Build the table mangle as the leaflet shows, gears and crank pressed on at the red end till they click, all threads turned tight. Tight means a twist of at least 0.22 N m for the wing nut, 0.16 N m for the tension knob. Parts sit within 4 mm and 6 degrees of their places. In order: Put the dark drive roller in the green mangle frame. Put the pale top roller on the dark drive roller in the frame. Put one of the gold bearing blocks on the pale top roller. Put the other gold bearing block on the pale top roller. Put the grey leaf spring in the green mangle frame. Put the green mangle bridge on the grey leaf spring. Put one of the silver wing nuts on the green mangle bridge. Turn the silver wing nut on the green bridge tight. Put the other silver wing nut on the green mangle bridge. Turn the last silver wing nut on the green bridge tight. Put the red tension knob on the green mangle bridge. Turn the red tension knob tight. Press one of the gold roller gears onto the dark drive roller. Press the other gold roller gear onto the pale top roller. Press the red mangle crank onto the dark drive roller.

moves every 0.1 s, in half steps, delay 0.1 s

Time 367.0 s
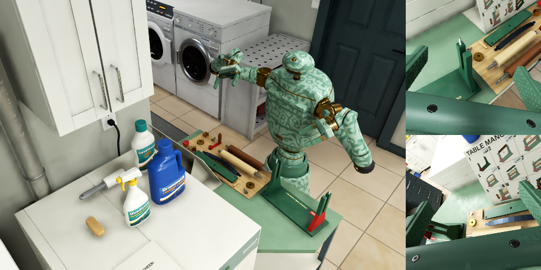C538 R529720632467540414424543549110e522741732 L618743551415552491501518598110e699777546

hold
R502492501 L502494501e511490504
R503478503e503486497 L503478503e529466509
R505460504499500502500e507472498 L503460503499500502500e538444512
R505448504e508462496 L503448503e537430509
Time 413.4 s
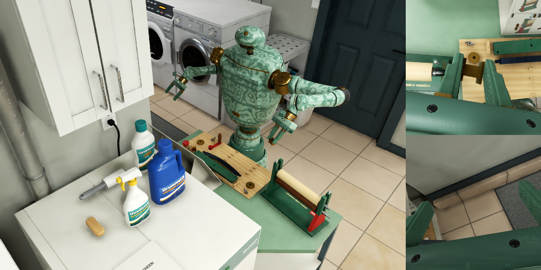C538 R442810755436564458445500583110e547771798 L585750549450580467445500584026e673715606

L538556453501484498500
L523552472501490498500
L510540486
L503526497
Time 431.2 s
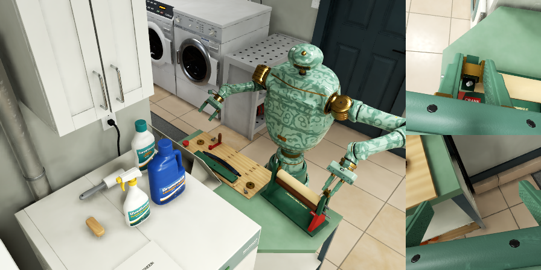C538 R503810694436564458445500583110e608771737 L633766488445572457438500579026e730719540

hold
hold
hold
L500508500
L500520500
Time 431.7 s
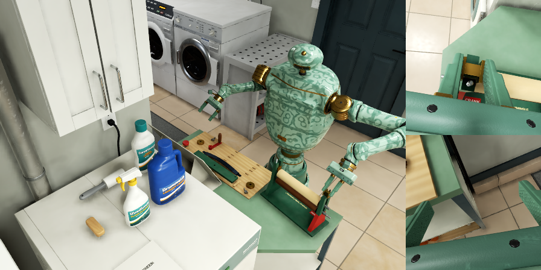C538 R503810694436564458445500583110e608771737 L633767488445572457438500579026e730719540

L500538500
L500548500
L499546502
L499538502
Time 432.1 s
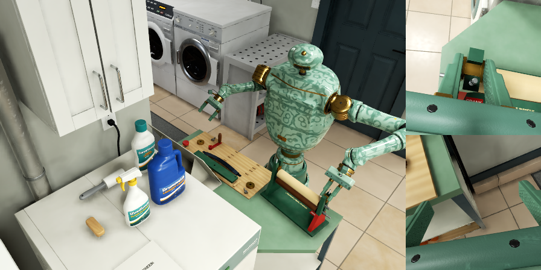C538 R503810694436564458445500583110e608771737 L633776488445571457438500579026e729721538

L499524502
L502512501
hold
L502502501500498500500
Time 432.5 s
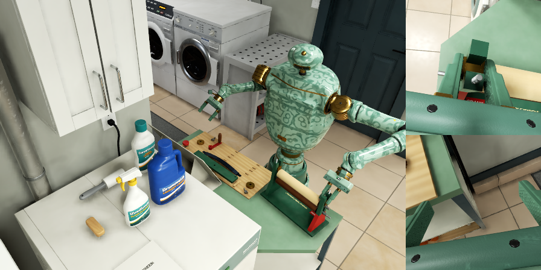C538 R503810694436564458445500583110e608771737 L633779488445571457438500579026e729721538

hold
L500502500500500500500
hold
hold
L500502500500500500510
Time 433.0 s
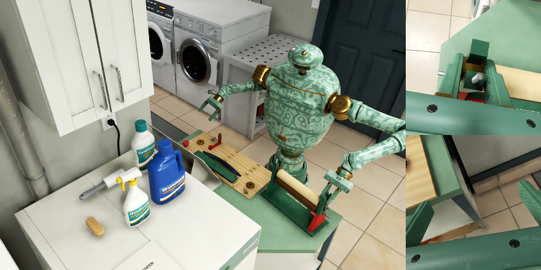C538 R503810694436564458445500583110e608771737 L633779488445571456438500579026e729721538

L500502500500500500509
L500500500
hold
R501498498500498500460 L502498501
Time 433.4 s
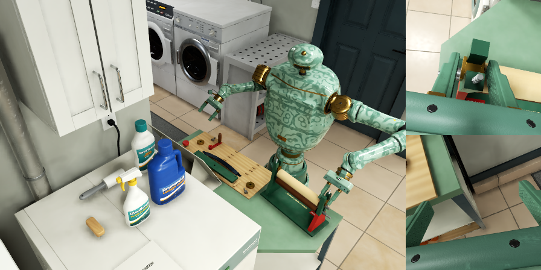C538 R503810694436564458445500583110e608771737 L633779488445571456438500579035e729721538

R502494486500494500460 L503490503
R505486470500486500460 L506478506
R510474447500474500460 L514458510
R515464423500462500500 L519442514
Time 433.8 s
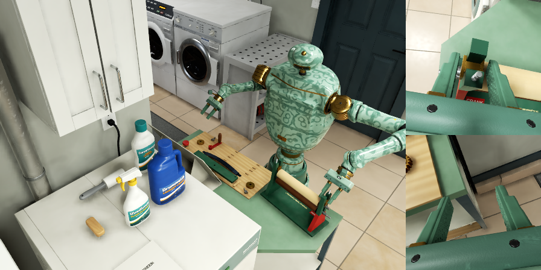C538 R503808690439564453439500579038e605770739 L634777489445571456438500579035e730719540

R523456400500450500500 L522434517500504500500
R525450386500442500500 L524436518501508503500
R528454381501440498500 L523458513500518506500
R528464381501440498500 L521486507499528510500e523488534
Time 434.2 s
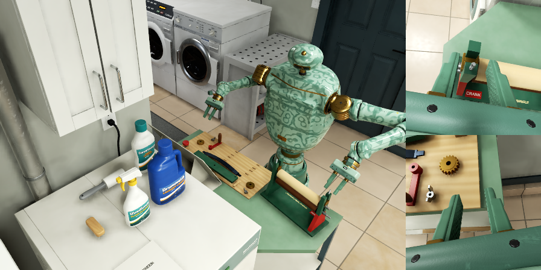C538 R507800672456564437418499557030e593765744 L639765492443571458440500580035e734714545

R529476387500442500500 L518518497498536514500
R525484393500444500500 L517538493497542516500
R526492395500446500500 L523554494498540520500
R526498395500444500500 L528562498500536527500
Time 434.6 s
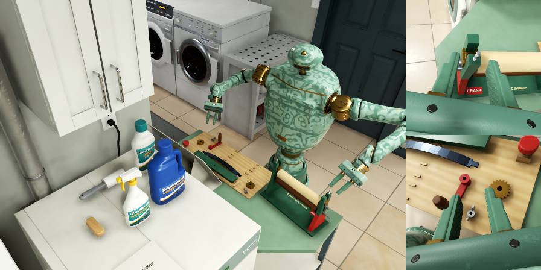C538 R513795649485565426402499519030e569762744 L643767492429565472461497592035e737714550

R526502401500446500500 L535562502501522530500
R521506412500452500500 L541556509502506528500
R517508424500458500500e407484436 L546554514504494522500
R516512429500460500500e433520425 L550554520505486516500
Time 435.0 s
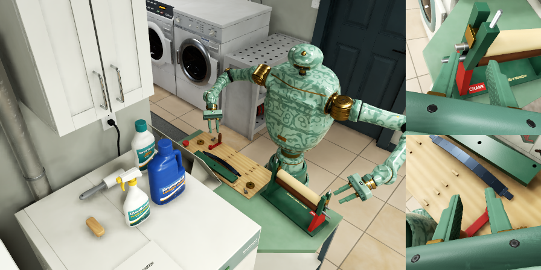C538 R519796626516566427402499478030e538755731 L651781493414548485477490597035e741726553

R516516428500460500500e456558411 L558552522505476510500
R517520424500458500500e464568399 L564552524505470504500
R521526419500454500500e464558386 L571554528504462495500
R522532417500454500500 L580558533505454485500
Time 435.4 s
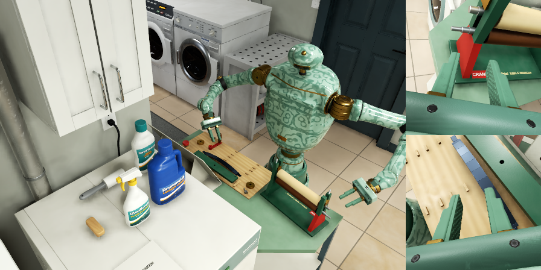C538 R523799611537566435413500450030e529767711 L663792497415544471461485591035e746730566

R518536430500462500500 L587558537505448476500
R513536452500472500500 L587556537504448472500
R508530475500484500500 L581548536502454473500
R503522490 L570542532503460476500
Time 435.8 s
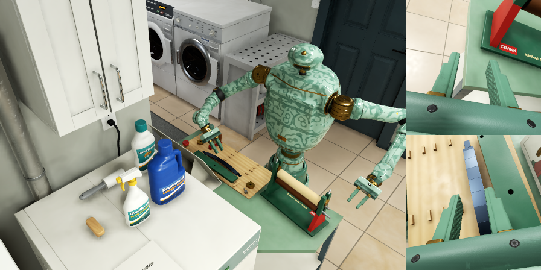C538 R526807598553566447429500429030e526771693 L681804504439557445429491570035e750728581

R499512497 L551530524502470482500
R498506499 L535520515502480488500
L519510508500490494500
L507504504501496498500
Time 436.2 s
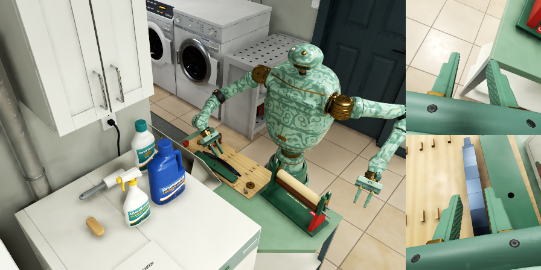C538 R526809597553566447430500429030e526772693 L690809508456563436417499556035e751728585

hold
hold
R503506499
R505516497
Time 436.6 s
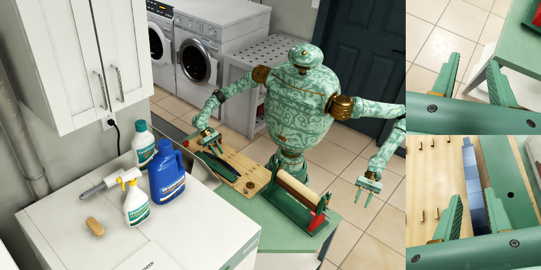C538 R526810597553566447430500429030e526772693 L691810509458564435416500554035e751728586

R510528495499500502500
R511534493
R511536493
R511534493
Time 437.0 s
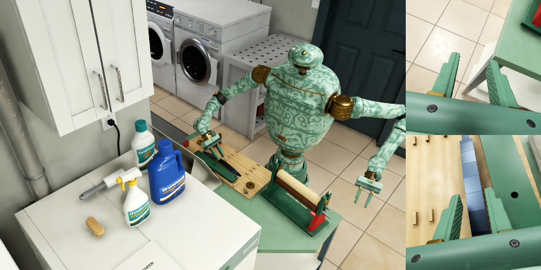C538 R528815596553566447430499429030e527774692 L691810509458564435416500554035e751728586

R508526494
R503518497 L500500500
R501508498500500500500
R500502500
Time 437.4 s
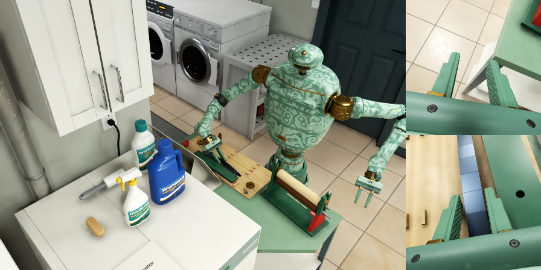C538 R529821595553566447430499429030e529776690 L691810509458564435416500554035e751728585

hold
hold
R500498500500500500470
hold
R502500501
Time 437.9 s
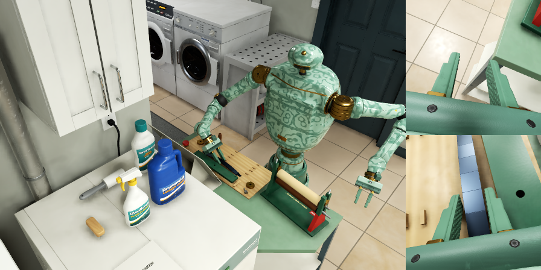C538 R529820595553566447430499429023e529776690 L691810509458564435416500554035e751728585

hold
R500496500
R500488500
R503476499
R506462494
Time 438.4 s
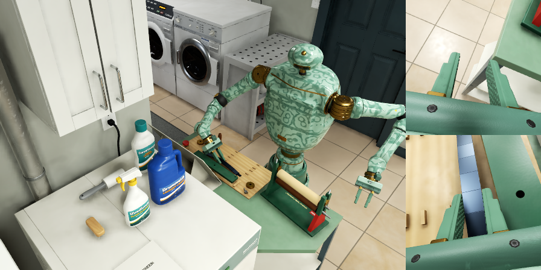C538 R529819594553567447430499429024e528776691 L691810509458564435416500554035e751728585

R512446483499502496500
R522432469500506492500
R536422452499508489500e496504472
R548418440499508489500e501510456
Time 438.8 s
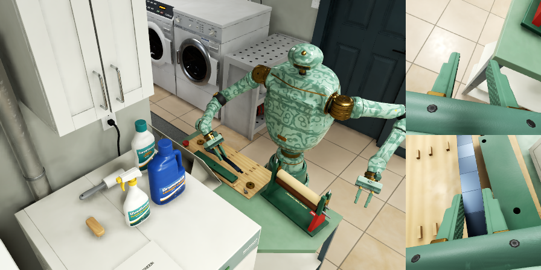C538 R533808590553565446428502431024e527775688 L691810509458564435416500554035e751728585

R557418430500510487500
R559418424500512487500
R562420423501512490500
R564422421504514493500
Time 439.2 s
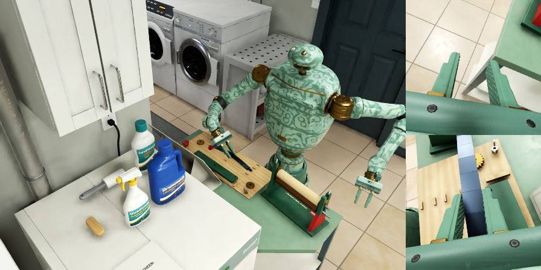C538 R543793577554561443424508436024e527776678 L691810509458564435416500554035e751728586

R564424423506514495500
R565426424506514500500e506484406
R567428426508510502500e509474398
R571430428509504505500
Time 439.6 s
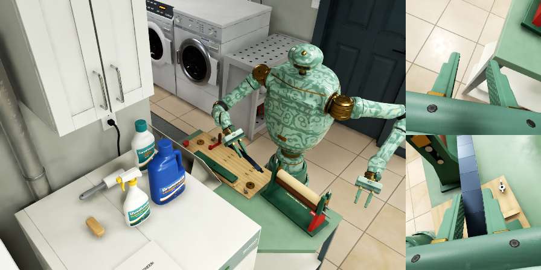C538 R556778561550563440418513444024e527774660 L691810509458564435416500554035e751728585

R574432431510498507500
R575432433512492510500
R579436434511488512500
R583444436509488511500
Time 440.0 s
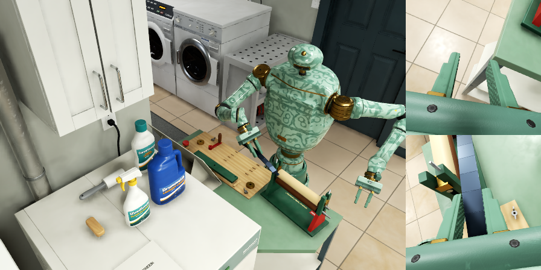C538 R573762545547571447418513444024e531757632 L691810509458564435416500554035e751728586

R589458435503490509500e559446411
R594472435496492507500
R598484434489494503500
R602494433484496499500e565488451
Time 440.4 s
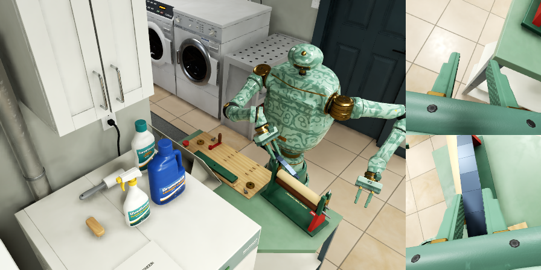C538 R590755533545575452421509439024e541749618 L691810509458564435416500554035e751728586

R597504438482500498500e554486462
R584516446482500498500e542486473
R563524459486500498500e535496482
R542530473490500499500e526508489
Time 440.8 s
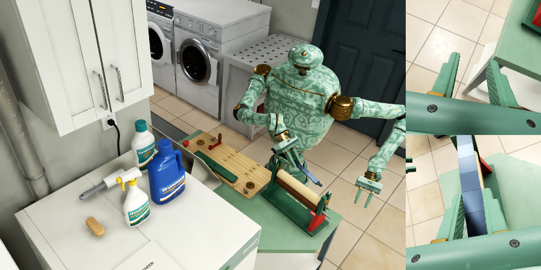C538 R610756519546570445422502438024e553745610 L691810509458564435416500554035e751728586

R523532486494500498500e511510497
R508526494e501506503
R498516499e497504503
Re497502501
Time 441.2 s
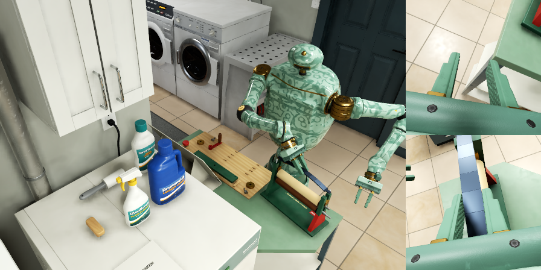C538 R616763515547567442422500438024e556746608 L691810509458564436416500554035e751728585

hold
hold
hold
R499500502
R499502502
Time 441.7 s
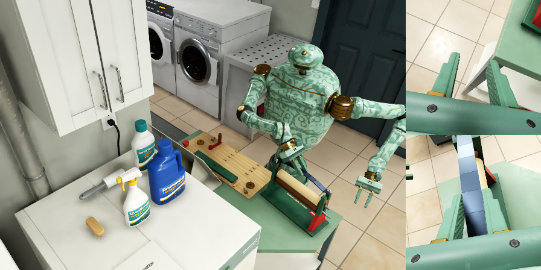C538 R616764515547567442422500438024e556747609 L691810509458564435416500554035e751728585

R499504502
R499506502499500502500
R499508502
R499510502
